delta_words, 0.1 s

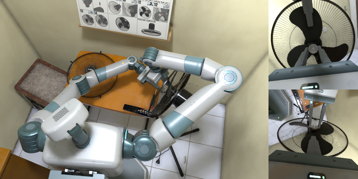R 145 1162 596, 37 93 -5, 63 -22 74, 0. L 147 1270 628, 77 2 -64, -63 19 -75, 44. Base. Camera 2259, -3 90 44, 100 3 0

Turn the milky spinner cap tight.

R right 0 tipaway 0 L right 2 near 3 tipaway 29 cw 1 tipright 24 close 4 B500500500
